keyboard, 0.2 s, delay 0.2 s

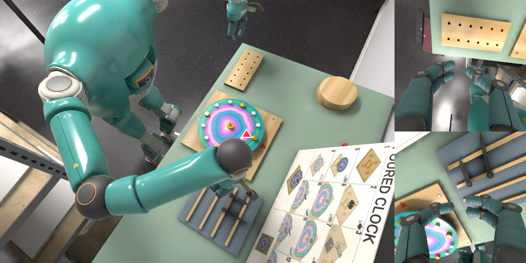R 36 678 152, 2 100 1, -78 2 -62, 19, tips 0 -19 129, 12 17 131, -12 17 131. L 77 622 666, 0 100 0, -46 0 -89, 20, tips 0 19 145, 12 -18 147, -12 -18 147. Base. Camera 1594, -9 90 42, 100 10 0

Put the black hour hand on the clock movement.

R> f6 s8
